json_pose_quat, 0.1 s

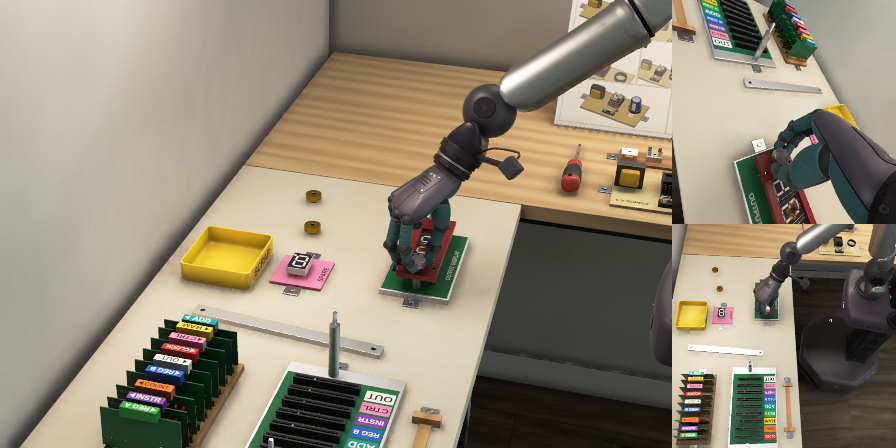R 479 218 58, -1 -1 -100, 61 79 -1, 16, tips 15 31 125, 24 62 125, 6 62 125, -10 42 56, -22 41 51. Base. Camera 2 1535 898, 37 -79 -49, -90 -43 2
{"arm": {"position": [0.479, 0.218, 0.058], "rotation": [0.001, -0.323, -0.946, 0.005], "gripper": 0.016, "thumb": [0.015, 0.031, 0.125], "index": [0.024, 0.062, 0.125], "middle": [0.006, 0.062, 0.125], "ring": [-0.010, 0.042, 0.056], "little": [-0.022, 0.041, 0.051]}, "base": [0.000, 0.000, 0.000]}

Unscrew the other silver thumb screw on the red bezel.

{"arm": {"position": [0.480, 0.219, 0.059], "rotation": [0.000, -0.067, -0.998, 0.001], "gripper": 0.001, "thumb": [0.016, 0.050, 0.118], "index": [0.023, 0.054, 0.123], "middle": [0.006, 0.054, 0.121], "ring": [-0.010, 0.042, 0.057], "little": [-0.021, 0.041, 0.051]}}
